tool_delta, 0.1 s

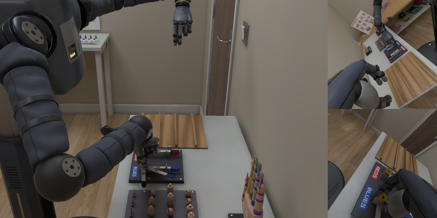R -72 654 902, 0 100 1, 9 -1 100, 8, tips 0 37 121, 24 54 124, 4 65 126, -10 42 56, -22 42 51. L 60 363 1351, 0 100 0, 6 0 100, 30, tips 15 -24 124, 24 -69 125, 7 -69 125, -10 -40 66, -21 -39 60. Camera 699, 0 45 89, 100 0 0

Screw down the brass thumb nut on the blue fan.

R494499500500499502492t527531487i496488495m501474488r500500500l501499500 L498500501500500500499t500500500i500500500m500500500r500500500l500500500
